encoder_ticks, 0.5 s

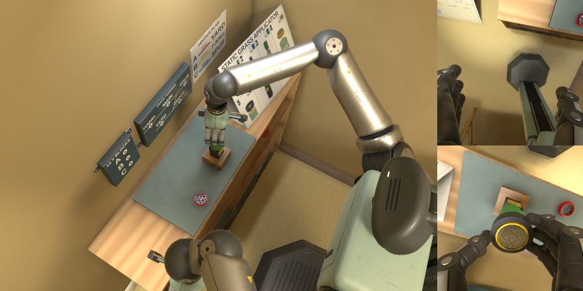R joints 127 28 -124 90 -74 31 38, 581 -203 200, 2 1 -100, -33 94 0, 53, tips 0 -33 145, 23 29 146, 0 37 147, -23 29 146. L joints -13 142 43 118 -77 52 -120, 409 262 346, 0 0 -100, 0 -100 0, 126, tips 0 76 145, 23 -74 147, 0 -74 147, -23 -74 147. Torso joints 672. Base. Camera 300 349 1234, 21 -43 -88, -90 -44 0
3494,2366,634,3077,1210,2404,2483,53,0,-33,145,23,29,146,0,37,147,-23,29,146,1902,3661,2535,3386,1172,2644,688,126,0,76,145,23,-74,147,0,-74,147,-23,-74,147,672,0,0,2048

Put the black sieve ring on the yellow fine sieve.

3494,2359,635,3085,1202,2395,3180,38,0,-15,140,23,22,144,0,20,144,-23,22,144,1901,3660,2535,3387,1173,2643,689,126,0,76,145,23,-74,147,0,-74,147,-23,-74,147,673,0,0,2048
